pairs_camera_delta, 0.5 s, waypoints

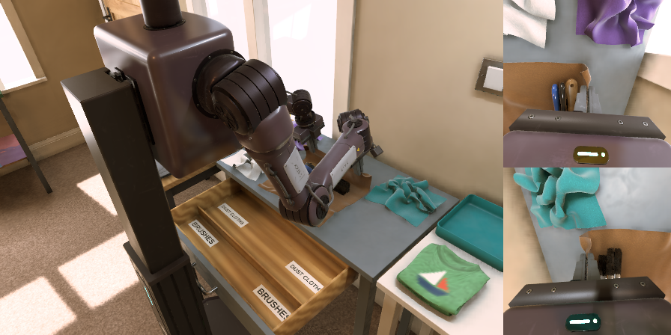R 345 9 1177, 30 66 69, -73 63 -28, 3. L 223 -70 1316, 30 67 68, 74 -62 28, 3. Base. Camera 1613, -10 -80 -59

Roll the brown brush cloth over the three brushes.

R: position x=-4 y=+6 z=-4 rotation rx=+1.6 ry=+2.0 rz=-1.9 grip=+1 | L: position x=-6 y=+3 z=+0 rotation rx=+2.6 ry=+0.8 rz=-2.5 grip=+1 | base forward=+0 left=+0 turn_left=+0.0
